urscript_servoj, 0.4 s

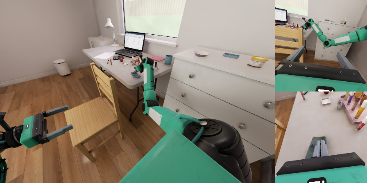R joints 52 19 29 70 16 -83 146, 788 -587 768, 76 2 -64, 2 -100 0, 2. L joints 30 20 -19 118 -80 70 -39, 496 22 852, -3 -100 -8, -100 3 -2, 110. Torso joints 375. Camera 121 -56 1178, 60 -50 -62, -64 -77 0
servoj([0.9142, 0.3245, 0.5105, 1.2301, 0.2796, -1.4445, 2.5452]) # right
rq_move(250) # right
servoj([0.5253, 0.3570, -0.3233, 2.0511, -1.4048, 1.2132, -0.6774]) # left
rq_move(0) # left
set_torso([0.375])

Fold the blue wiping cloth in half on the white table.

servoj([0.9305, 0.3131, 0.4979, 1.1905, 0.2653, -1.4107, 2.5495]) # right
rq_move(245) # right
